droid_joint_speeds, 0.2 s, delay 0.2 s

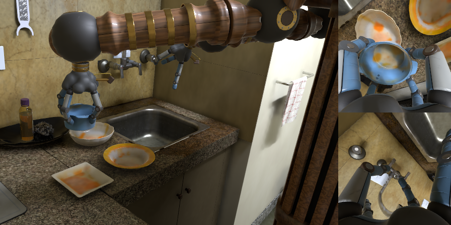R joints -68 81 100 127 154 71 17, 752 -148 296, 78 11 -61, -8 99 7, 40, tips 0 -30 179, 146 0 157, 0 29 179, -143 0 160. L joints 58 80 -100 98 79 -80 57, 692 355 141, 2 -2 -100, -96 -28 -1, 113, tips 0 50 178, 82 0 179, 1 -82 178, -51 -3 179. Torso joints 457. Camera -208 979 580, 57 -74 -35, -76 -64 10

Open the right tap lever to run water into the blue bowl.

[0.08, -0.04, 0.03, -0.20, 0.04, -0.11, 0.04, 0.80, 0.000, 0.000, 0.000, 0.000, 0.000, 0.000, 0.000, 0.000, 0.000, 0.000, 0.000, 0.000, -0.38, -0.07, 0.02, -0.10, -0.03, 0.05, -0.19, 0.50, 0.000, 0.000, 0.000, 0.000, 0.000, 0.000, 0.000, 0.000, 0.000, 0.000, 0.000, 0.000, 0.005]
